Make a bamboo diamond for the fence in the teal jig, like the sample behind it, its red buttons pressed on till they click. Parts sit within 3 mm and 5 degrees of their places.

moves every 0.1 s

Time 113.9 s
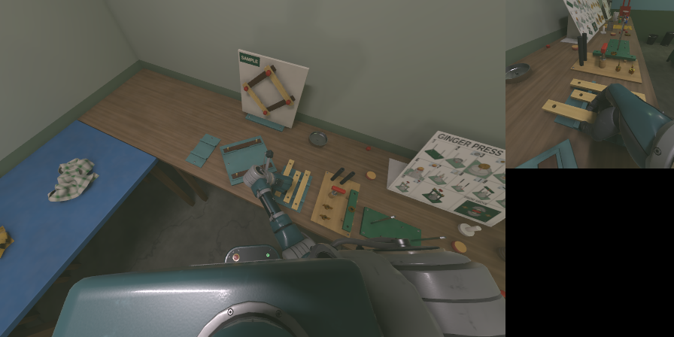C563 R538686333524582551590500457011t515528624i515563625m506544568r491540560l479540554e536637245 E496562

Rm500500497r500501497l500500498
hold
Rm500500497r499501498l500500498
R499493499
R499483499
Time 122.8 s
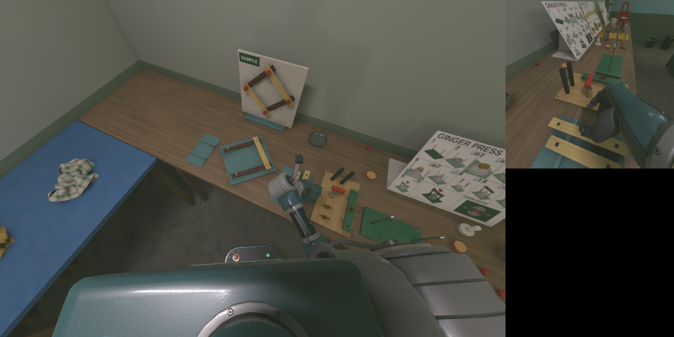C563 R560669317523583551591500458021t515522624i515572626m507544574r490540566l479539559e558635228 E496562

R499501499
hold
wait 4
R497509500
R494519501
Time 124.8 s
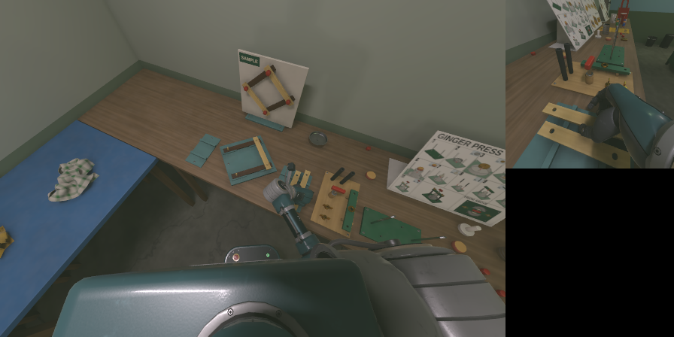C563 R557684318524583550591500458021t515522624i515572626m507544574r490540566l479539559e554636230 E496562

R500505499
R500505499
hold
hold
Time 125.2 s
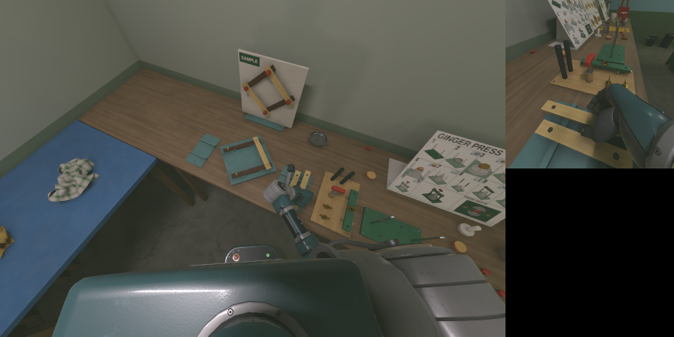C563 R557686318524583550591500457021t515522624i515572626m507544574r490540566l479539559e554636230 E496562

hold
Rt500505500i500494500
hold
Ri500494500
Rt499504500i500493500
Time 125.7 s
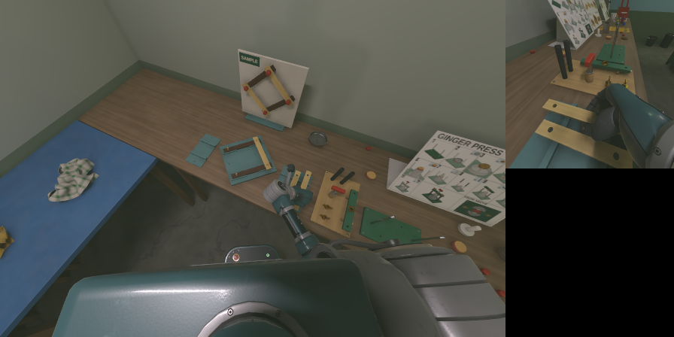C563 R557686318524583550591500458014t515526624i515567626m507544574r490540566l479539559e554636230 E496562

Rt499504500i500494500
Rt500501500i500498499
Rt501505499i501493498r500500499
Rt501511497i502487496m500500497r500500497l500500498
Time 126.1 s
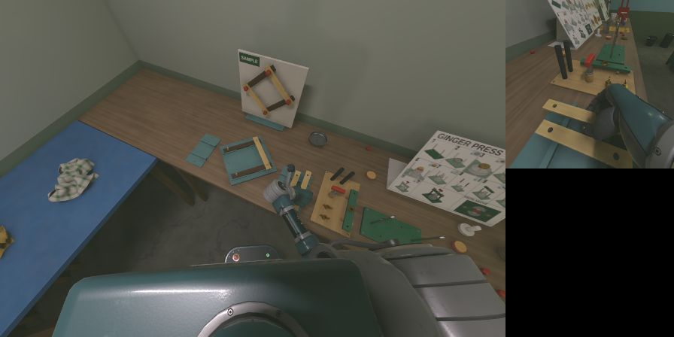C563 R557686318524583550591500457013t515527625i515565626m507544574r490540566l479539559e554636230 E496562

Rt502517495i503483495l501500497
Rm500500497r500500497
Rt501517495m500500497r500500497l501501497
Ri502483495m500500497
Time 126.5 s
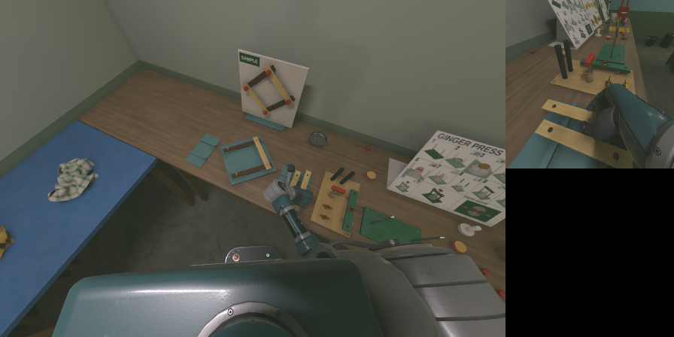C563 R557686318524583550591500458011t515528624i516563626m507544571r490540563l479539557e554636230 E496562

Rm500500497r500500497l500500498
Rm500500497r500500497l500500498
hold
Rm500500497r500501497l500501498
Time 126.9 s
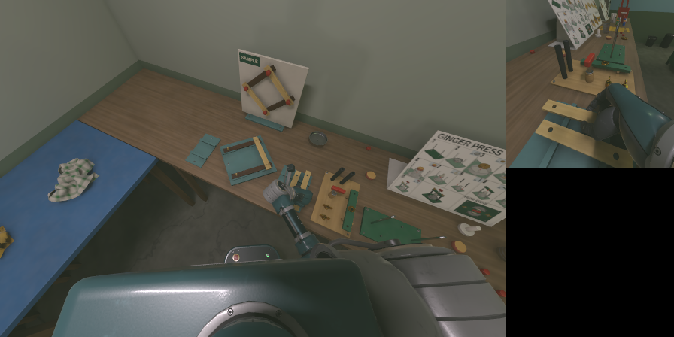C563 R557686318524583550591500458011t515528624i515563626m507544566r491540559l479540553e554636230 E496562

hold
Rm500500497r499501498l500501498
R499494499
R498483500
R493472502500499500500m500501499r500502499l500501499e503500502
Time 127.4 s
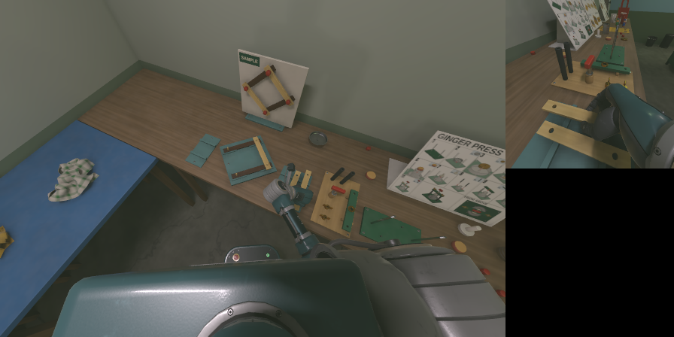C563 R557683318524583550591500458011t515528624i515563626m507544563r490541557l478541551e554636230 E496562

R485464506500496500500e502500506
R473466512500492500500e496501511
R459475517500489500500e489502516
R450487521500487500500e484503520
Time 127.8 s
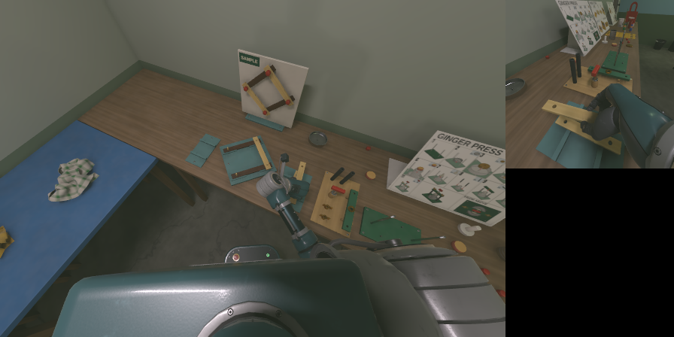C563 R546671322518583552594500467011t515528624i515563626m507545563r490543556l478542551e552636234 E496562

R447495523500486499500e481502522
R447498524500485500500e480501522
R447499523500485500500e479500522
R447500523501485500500e479499522
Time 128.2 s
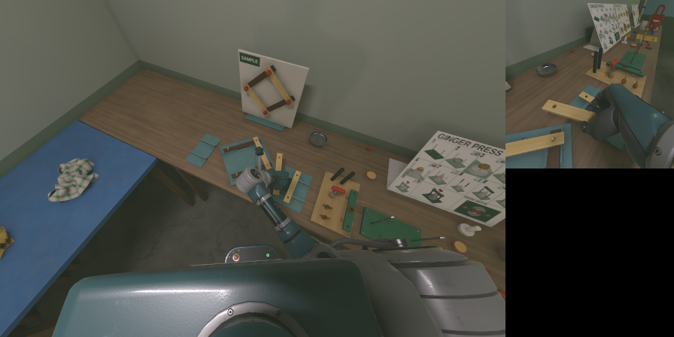C563 R524669332508583555599500487011t515528624i515563626m507545563r490543556l478542551e544637243 E496562

R447500523501485500500e478498522
R447499523500485501500e477496523
R447499523500486501500e482494529
R447499523500486500500e490491539
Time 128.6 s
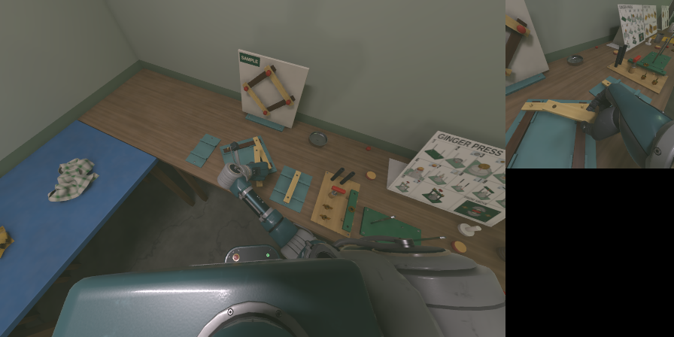C563 R502669342496583556600500508011t515528624i515564626m507545563r490543556l478542551e535635253 E496562

R448500524500485500500t503516495e494487547
R450502523500485500500e494484547
R453506521500487501500e492481545
R462511516499490501500e490482537
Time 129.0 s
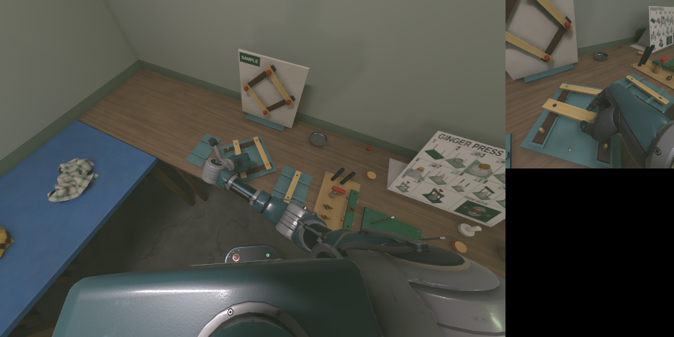C563 R483670350487583554597499525011t516528624i515564626m507545563r490543556l478542551e531629272 E496562

R473515512499493501500t501515496i503483494e489485526
R485517506500496500500e492490515
R493515502e495494509
R498511499e498497505
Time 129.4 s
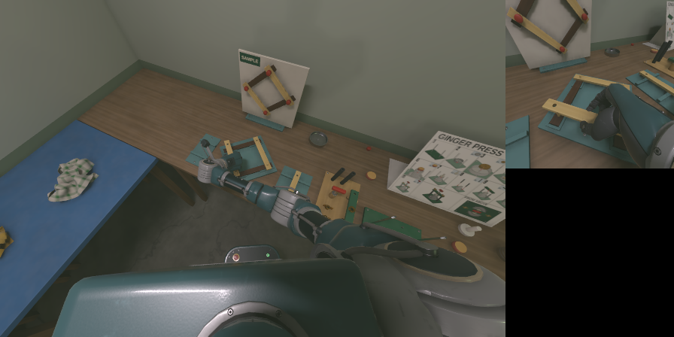C563 R473677354482583553594499534012t516528624i515563626m507545563r490543556l478542551e528624279 E496562

hold
hold
hold
hold
Rt500516496l501499502
